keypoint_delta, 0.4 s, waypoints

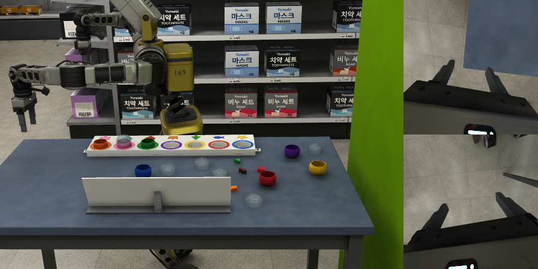R -553 606 2365, 0 100 0, 10 0 -100, 110. L -688 711 1865, 0 100 0, -13 0 -99, 72. Base. Camera 779, -1 38 92, 100 2 0

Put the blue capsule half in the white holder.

R500500500499501500499501500 L500500500501501500501501500 B500500636
